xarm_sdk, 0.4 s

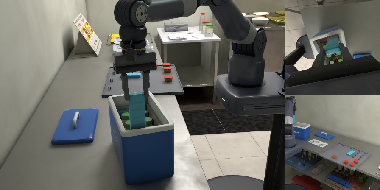R 532 415 289, -1 1 -100, 98 20 0, 46. Base. Camera 541 1224 629, -3 -92 -39, -100 5 -4
arm.set_servo_cartesian([531.6, 414.9, 288.5, -179.8, -0.5, 101.7])
arm.set_gripper_position(353)
base.move(0.0, 0.0, 0.0)

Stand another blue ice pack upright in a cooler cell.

arm.set_servo_cartesian([532.6, 413.5, 269.7, -180.5, -1.2, 102.2])
arm.set_gripper_position(331)
base.move(0.0, -0.1, 0.0)
